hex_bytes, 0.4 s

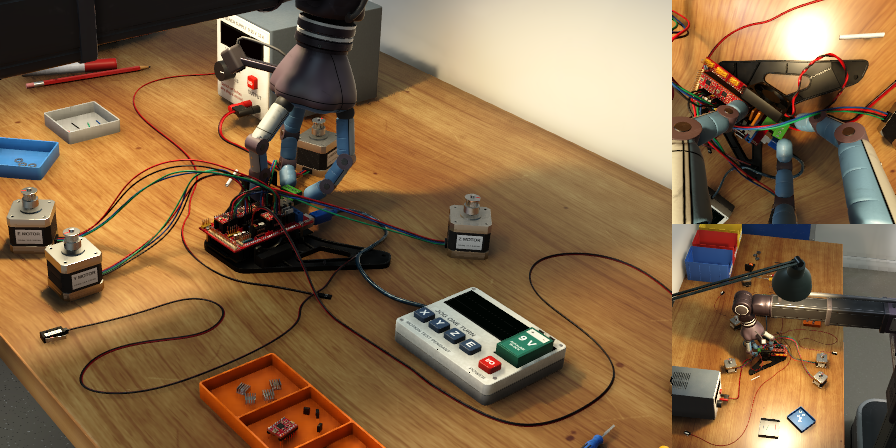R -23 547 1059, -17 97 -17, 68 24 69, 44, tips 0 -49 146, 18 11 147, -18 11 147. Camera 589, 2 49 87, 100 -4 0

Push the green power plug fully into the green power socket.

7FA80081C800800800AF2800800800800800800800800800
